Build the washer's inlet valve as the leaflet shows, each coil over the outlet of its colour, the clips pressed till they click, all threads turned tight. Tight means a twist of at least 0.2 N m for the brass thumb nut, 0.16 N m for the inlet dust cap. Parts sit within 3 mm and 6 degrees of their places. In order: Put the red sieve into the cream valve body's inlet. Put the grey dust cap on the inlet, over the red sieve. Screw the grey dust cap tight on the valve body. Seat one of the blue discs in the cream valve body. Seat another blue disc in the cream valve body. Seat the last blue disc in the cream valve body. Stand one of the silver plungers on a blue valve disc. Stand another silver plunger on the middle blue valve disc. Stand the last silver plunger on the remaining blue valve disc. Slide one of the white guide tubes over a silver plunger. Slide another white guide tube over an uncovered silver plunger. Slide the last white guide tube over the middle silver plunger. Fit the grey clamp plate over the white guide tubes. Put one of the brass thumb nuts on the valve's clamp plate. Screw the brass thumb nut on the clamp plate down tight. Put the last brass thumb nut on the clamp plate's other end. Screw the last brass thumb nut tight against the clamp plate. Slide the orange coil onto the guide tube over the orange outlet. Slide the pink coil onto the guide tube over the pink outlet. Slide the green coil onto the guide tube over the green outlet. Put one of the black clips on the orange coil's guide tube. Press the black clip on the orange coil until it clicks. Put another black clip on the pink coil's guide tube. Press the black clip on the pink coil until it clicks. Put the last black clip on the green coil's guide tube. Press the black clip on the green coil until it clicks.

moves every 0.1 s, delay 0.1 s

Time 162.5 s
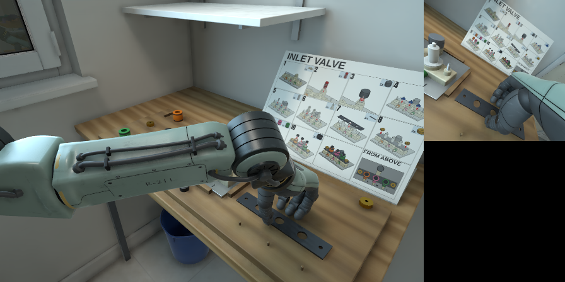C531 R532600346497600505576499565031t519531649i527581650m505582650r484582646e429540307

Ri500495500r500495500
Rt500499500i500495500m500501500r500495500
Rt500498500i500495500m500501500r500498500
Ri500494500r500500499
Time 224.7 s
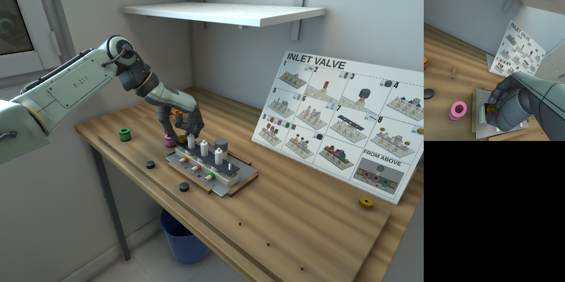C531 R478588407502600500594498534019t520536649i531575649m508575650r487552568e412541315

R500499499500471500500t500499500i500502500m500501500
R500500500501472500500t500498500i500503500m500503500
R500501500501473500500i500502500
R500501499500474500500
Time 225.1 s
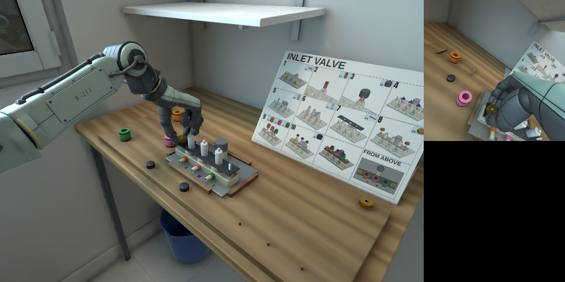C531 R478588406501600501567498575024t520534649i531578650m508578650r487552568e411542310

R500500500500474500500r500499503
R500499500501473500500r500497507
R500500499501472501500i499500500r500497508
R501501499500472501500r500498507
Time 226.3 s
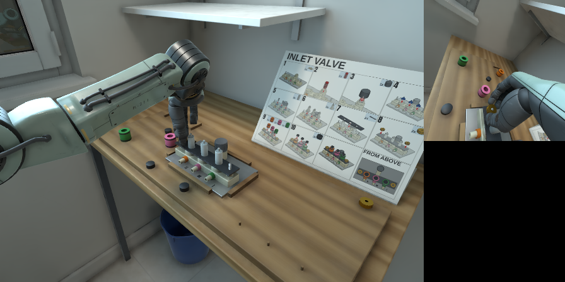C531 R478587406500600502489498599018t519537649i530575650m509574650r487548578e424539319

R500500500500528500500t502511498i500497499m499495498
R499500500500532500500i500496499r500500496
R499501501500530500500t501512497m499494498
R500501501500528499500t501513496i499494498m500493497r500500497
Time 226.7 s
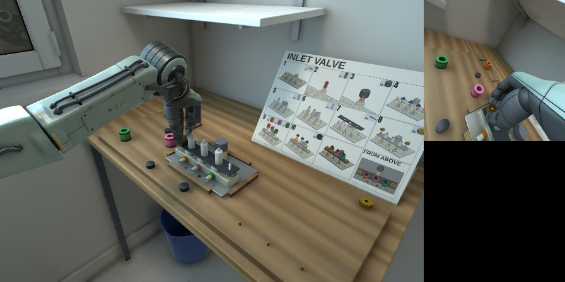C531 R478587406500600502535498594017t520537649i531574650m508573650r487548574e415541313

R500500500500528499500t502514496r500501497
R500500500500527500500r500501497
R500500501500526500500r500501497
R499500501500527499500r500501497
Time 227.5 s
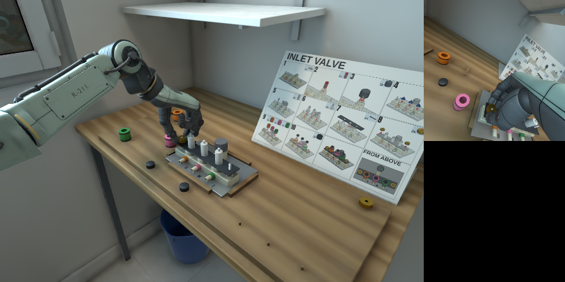C531 R478587406502600502592498540017t520538649i531574649m508573650r487551568e412541313

R500500501499529500500t501510497i499496499m500495498r500501500
R500500500499518500500t500503499i500499499m500498499r500499500
R500500500499504500500t501500500i500501500m500501500r500498501
R500500500500487501500t501500500
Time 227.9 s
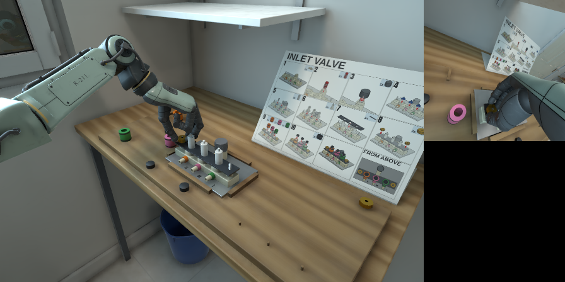C531 R478587407503600500599497514019t520536649i531575649m508574650r487551568e413541319

R500500499500473501500t501500500i500501500m500501500
R500500499500469500500t500499500i500501500m500501500
R500500500500471500500t499498500i500503500m500503500
R500501500500472500500
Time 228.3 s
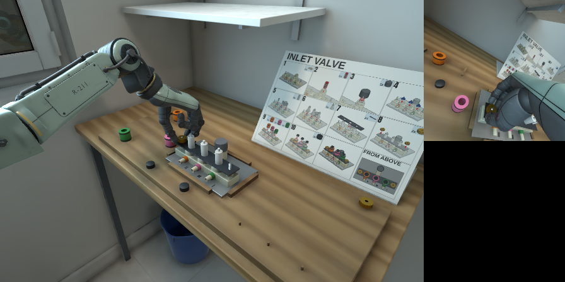C531 R478587406501600500584498554022t521535649i531577649m508576650r487550568e412542312

R500501500501472500500i500501500
R500500499501473500500m500501500r500499504
R500499499501474500500r500499507
R500500500500473500500r500499507
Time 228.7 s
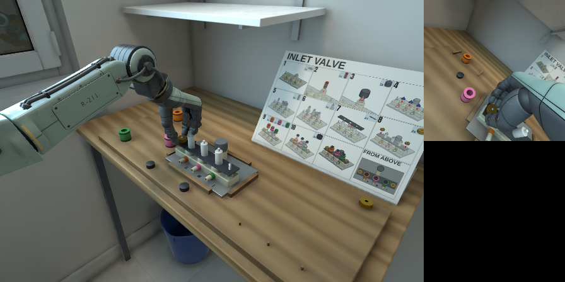C531 R478587406501600502550498587024t520534649i531578649m508578650r487549574e412542310

R501501500500472500500r500499506
R501501500500472501500t499500500r500500504
R501500500500471501500t499505500i500498501m500497500r500500503
R500500499500469501500t499506500i500497501m500495500
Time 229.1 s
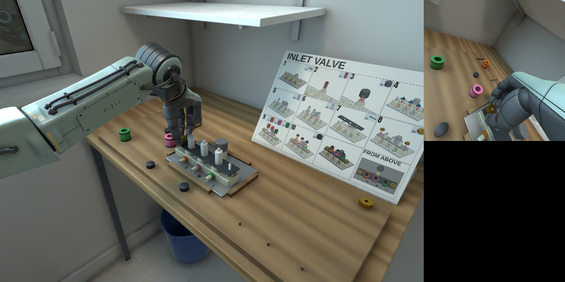C531 R478588407501600502513498599023t520535649i531578650m508577650r487548579e418541314

R500500499500470501500t500503500i500495500m500495500
R501500500500482500500t500502499m500499500
Rt499507498m500498499r500500499
Rt499513497i499497499m500496498r500500497
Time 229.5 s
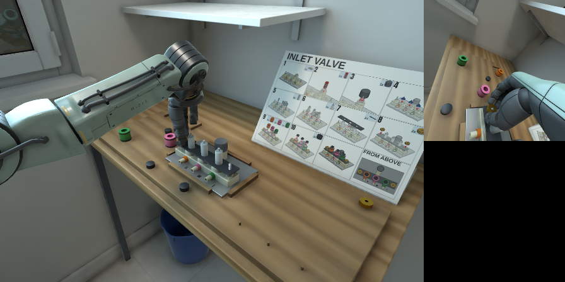C531 R478588406500600503485497599018t521537649i531574650m508574650r487548579e424539319

R500500500499503501500t500516495i499495498m499495497r500500496
R500500501499515501500t500515496r500500496
R500500501500527500500r500500497
R499499501500531499500r500500497
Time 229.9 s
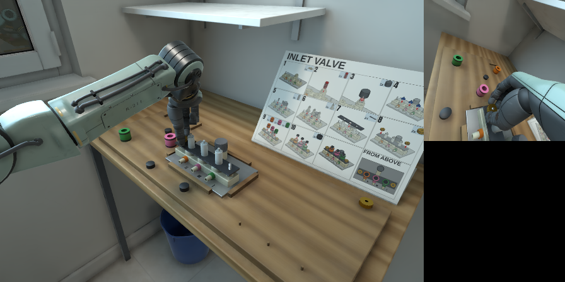C531 R478588406499600502506498600016t520538649i531573649m508575649r487548574e420540316

R500499501500530499500r500501497
R500499501501529499500
R500499500501528499500t501513496m500494498r500501497
R501499500500527500500
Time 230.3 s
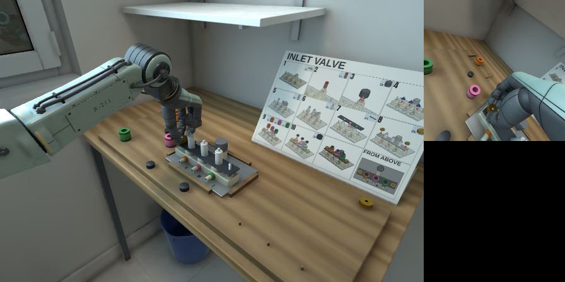C531 R478588406501600502554498584016t519539649i531573649m508575649r487550570e412542310

R501499501500527500500r500501497
R500499501500527499500
R500499500500527499500
R501499500500527500500t502513496r500501499
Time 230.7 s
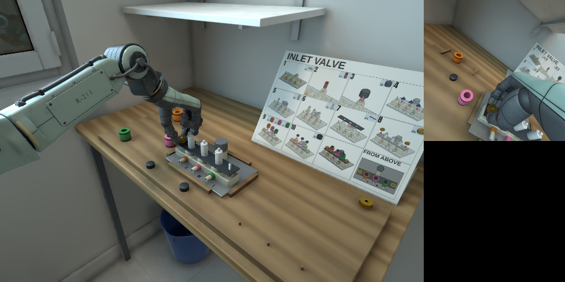C531 R477588406501600502584498555016t519539649i531573649m508575649r487551568e411542311

R501499500500528500500
R501500500499530500500
R501499500499529500500t501510497i499497499m500495498
R501499500499518500500t500504500i500499500m500499500
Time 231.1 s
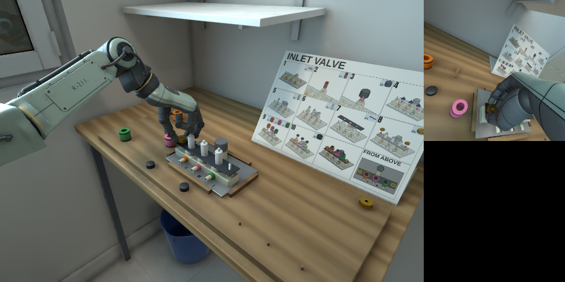C531 R478588407502600501599498515017t519538649i531573649m508575649r487551567e413541318

R500500500499504500500t499500500i500501500m500501500
R500499499500487501500t501500500
R500500499500473501500t501500499i500502500m500501500
R500500498500469500500m500501500
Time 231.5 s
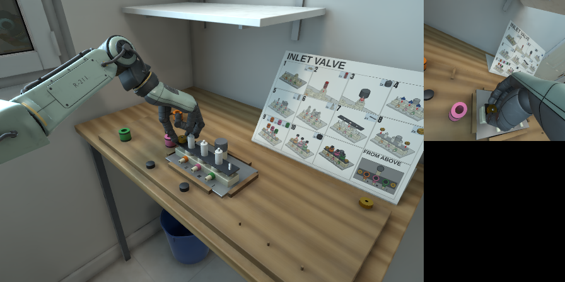C531 R478587407502600501594498533020t520535649i531575650m508576650r487551567e412541315

R500500499500470500500t499499499i500502500m500503500
R500501499500471500500i500502500m500502500
R500501499500472500500m500501500
R500501499500473500500t500499500r500499503
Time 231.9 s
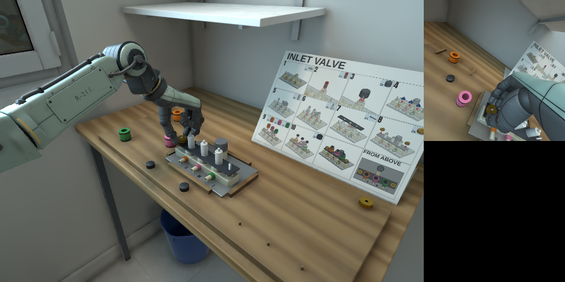C531 R478588406502600501571498571024t519535648i531577650m508578650r487551567e411542310

R500500499501473500500r500499506
R500500499501473501500i500501500r500499506
R500500500500472501500r500499507
R500501500500472501500r500499506
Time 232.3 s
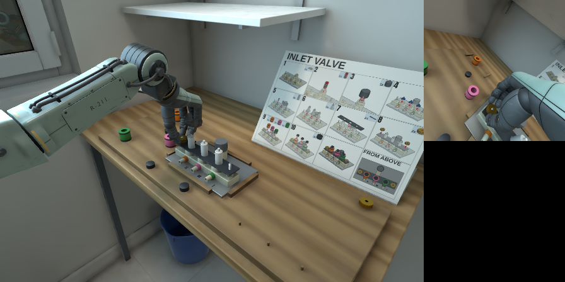C531 R478588406501600501535498594025t519534648i531578650m508578650r487550575e414541312

R501500500500471501500t500503500i500497500m500497500r500499505
R500500500500469501500t500504500i500496500m500496500
R500500500500470500500i500496500m500496500
R500500500500482500500t500499500i500496500m500495500
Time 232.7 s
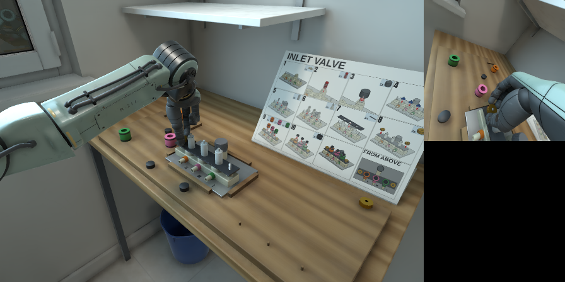C531 R478588406501600502489498599019t520536649i531574650m508575650r487549580e423540318

R500500500500494501500t500501500i500501500m501500500
Rt500506499i499499500m500499499r500500499
R500500499499503501500t500512497i499497499m500497498r500500496
R500500500500515500500t500513497i499495499m500495498
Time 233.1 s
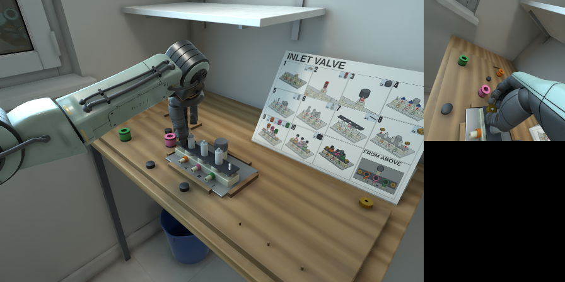C531 R478588406500600502489498599017t520538648i531574650m508575650r487549577e424539319

R499500500500528500500t500511497i499495498m500494498r500500496
R499500500500532500500t501512497i499495499m499493498r500500497
R500500500500530499500r500500497
R500500500500529499500r500501497
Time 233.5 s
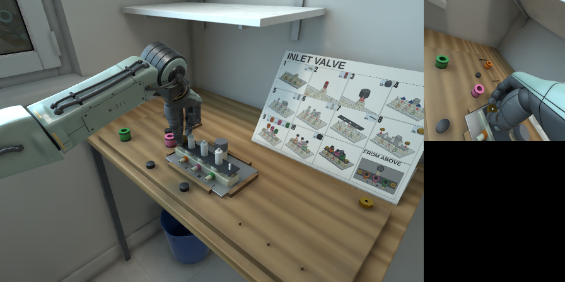C531 R478588406500600501530498595016t519538648i531573650m508574650r487549573e415541313

R500500500500528500500
R500500500500527500500i499495498r500501497
R500500500500526499500
R500500500500526499500r500501497
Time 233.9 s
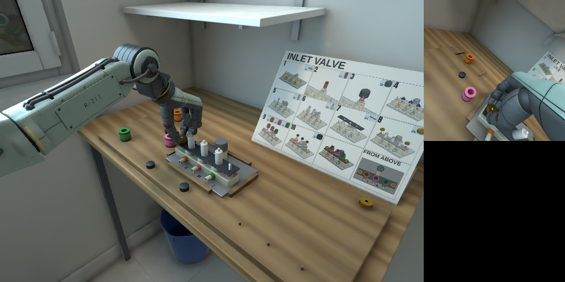C531 R478588406501600501570498571015t519538648i531573650m507573650r487550570e411542310

R500500501500527500500
R500500501500528500500
R500500500500529500500
R500500500500530500500
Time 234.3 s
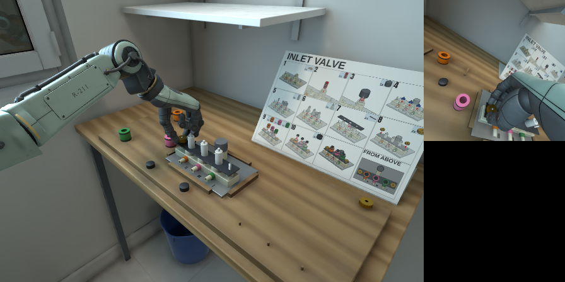C531 R478588406502600501592498540015t519538648i531573650m507573650r487551568e412541313

R500500500499529500500
R500500500499518500500
hold
hold
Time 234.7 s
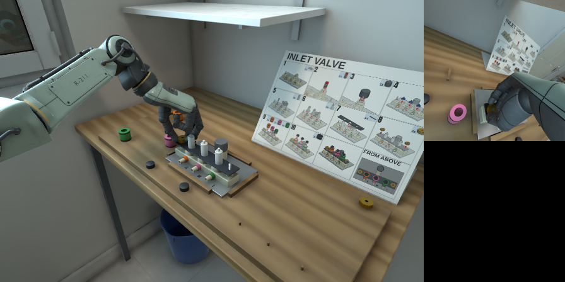C531 R478588407502600500599498513015t519538648i531573650m507573650r487551568e413541319

Rt502509498i499496499m500496498r500501499
R500500500500497500500t500503499i500499499m500499499r500501500
R500500500500486500500t499500500i500501500m500501500r500499500
R500500500500474500500t500499500r500499501
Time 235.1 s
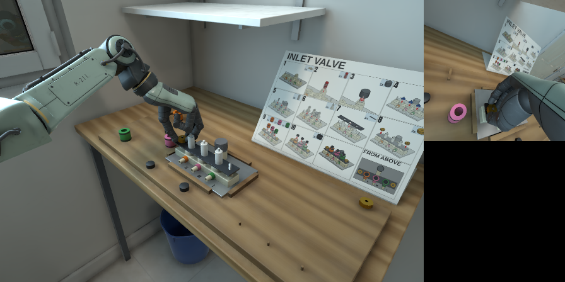C531 R478588407502600500596498528018t519537649i531574650m507574650r487551568e413541317

R500500499500469500500i500501500m500501500
R501500499501470500500t500499500i500501500m500501500
R500500500501472500500t499498500i500502500m500503500
R500500500501473500500t499498500i500502500
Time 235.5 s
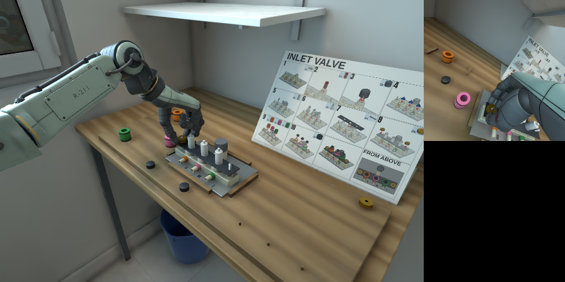C531 R478588406502600501577498563021t519535649i531576650m507576650r487551568e411542311

R500500500500473500500
R500499500500474500500r500499504
R501499500501474501500t501500500m501500500r500499506
R501500499501473501500i500501500r500498508
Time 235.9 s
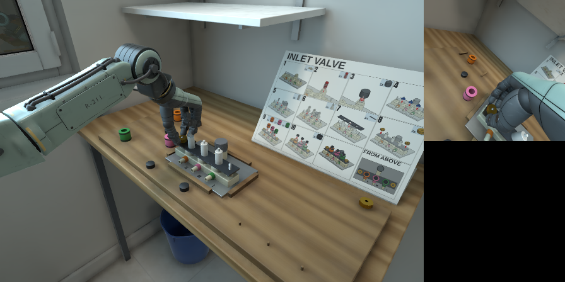C531 R478587407501600502545498589024t519534649i531577650m507578650r487550572e413542311

R500501499500472500500r500499506
R500500500500470500500t500504500i500497500m500497500r500499505
R500500500500469501500t500505500i500496500m500495500
R501500500500470501500t500505500i500496500m500495500
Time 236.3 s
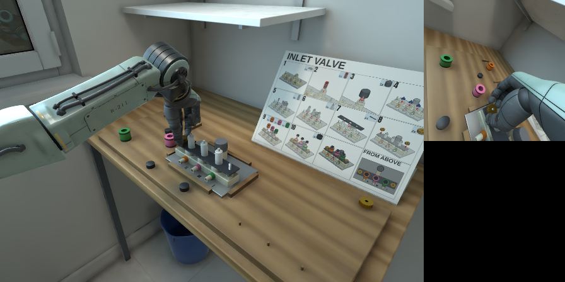C531 R478588406500600502501498600020t520536649i531575650m508575650r487548579e420540316

R501500500500481500500t500499500i500496500m500499500
Rt500504499i499499500m500499499
R499500500499500501500t500509497i499498499m500497498r500501498
R499500500499503501500t500511497i499497499r500500496
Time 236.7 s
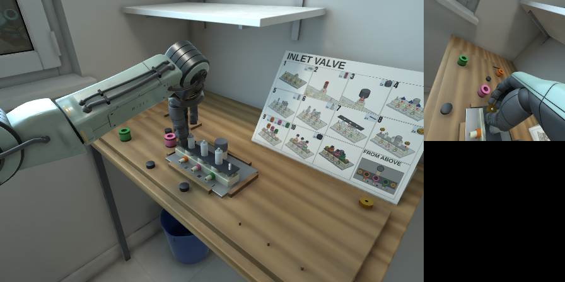C531 R478588406500600502485498599017t519538649i531574650m508574649r487549578e424539319

R500500500500515500500m500496499
R500500500500528500500t501510498i499496499r500500497
R499499500500531500500t502512497i499495498m500495498r500500497
R499500500500530499500t502513497i499494498m500494498r500500497
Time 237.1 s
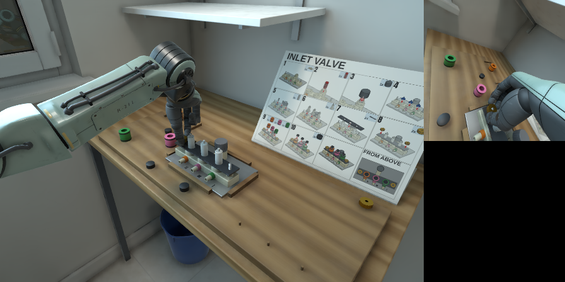C531 R478588406500600502519498598016t519538649i531574650m508574650r487549574e417541314

R500500500500529499500r500501497
R500500500500528499500r500501497
R500500501500527500500r500501497
R499500501500526500500
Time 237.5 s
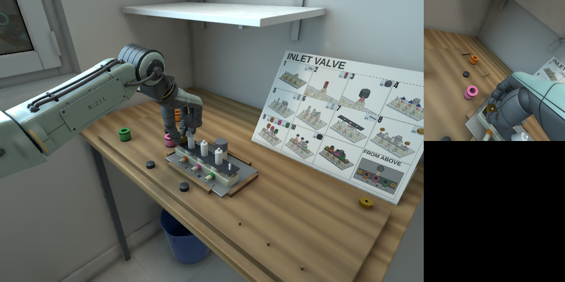C531 R478588406501600502563498578016t520538649i531574650m508573650r487550570e412542310

R500500500500526499500r500501498
R500500500500527499500
R500500501500528500500
R500500501500529500500r499501499
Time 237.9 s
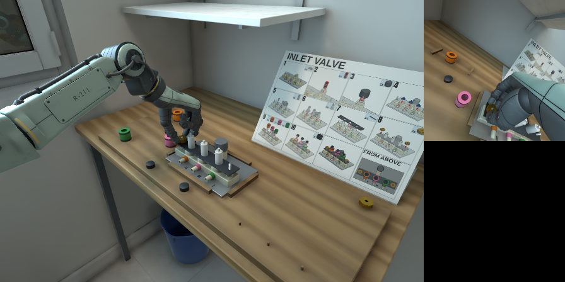C531 R478588406502600501587498550016t520538649i531574650m508573650r487550568e411542312

R500500501500530500500
R500500501499529500500
R500500500499518500500
hold
